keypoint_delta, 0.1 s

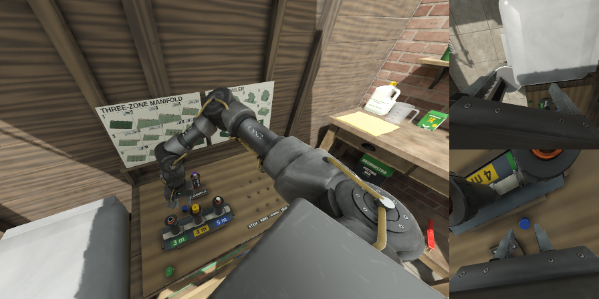R -186 618 367, 0 100 0, -97 0 -24, 41. L -523 347 -23, 0 100 0, -7 0 100, 110. Base. Camera 693, 0 64 77, 100 0 0

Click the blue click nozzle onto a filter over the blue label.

R500503500499500502500500499 L500500500 B500500500
